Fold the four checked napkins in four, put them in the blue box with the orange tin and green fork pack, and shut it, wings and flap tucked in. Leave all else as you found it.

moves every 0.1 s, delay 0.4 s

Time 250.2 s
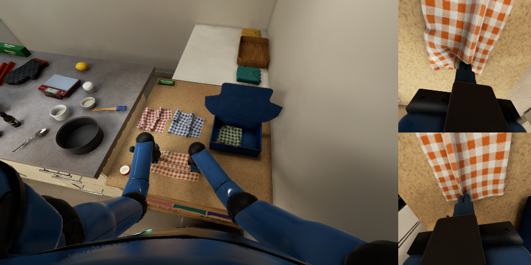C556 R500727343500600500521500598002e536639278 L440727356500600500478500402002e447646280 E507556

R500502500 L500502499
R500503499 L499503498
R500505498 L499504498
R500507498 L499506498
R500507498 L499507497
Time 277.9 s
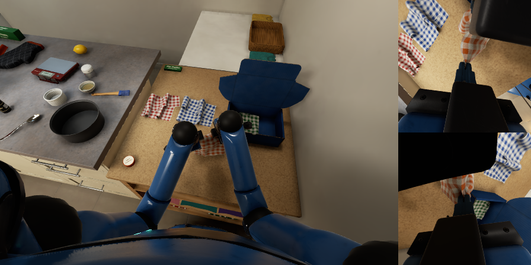C556 R527660358497591540474460588002e548645268 L499660351510590542526538412002e458648267 E507556

R525499497503510505500 L524500508503510505500
R526500496502510505500 L525499508502510505500
R527500496502510505500 L528499508502510504500
R527500497503510504500 L529499508503510504500
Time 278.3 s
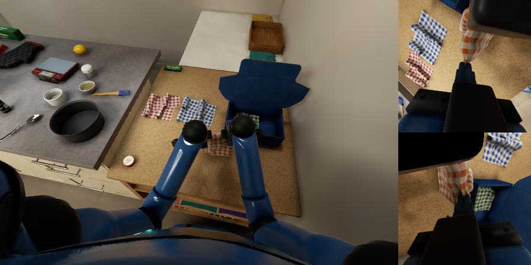C556 R537660357498589545491455589002e552647263 L508660354511589545509544411002e462647271 E507556

R525500497502509504500 L526499507503509504500
R521500497502508503500 L523500506502507504500
R516500498502506502500 L517500505502505502500
R510500499501504502500 L511499503501504501500
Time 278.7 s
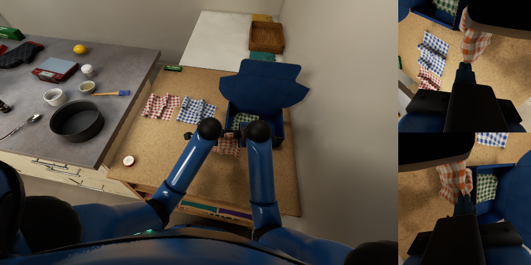C556 R549660355499588548508452587002e555648258 L520660358511588546492547412002e468645276 E507556

R505499500 L505499501
R501499500
hold
hold
